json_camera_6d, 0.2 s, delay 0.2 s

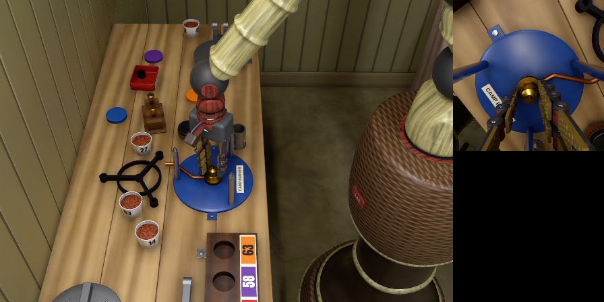R -33 39 1292, 1 68 73, -88 -35 33, 32. Camera 1030, 0 -68 -73
{"arm": {"position": [-0.033, 0.039, 1.292], "rotation": [-0.480, 0.646, -0.594, -0.877, -0.346, 0.332], "gripper": 0.032}}

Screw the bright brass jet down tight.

{"arm": {"position": [-0.034, 0.038, 1.292], "rotation": [0.426, 0.658, -0.621, -0.905, 0.321, -0.280], "gripper": 0.032}}
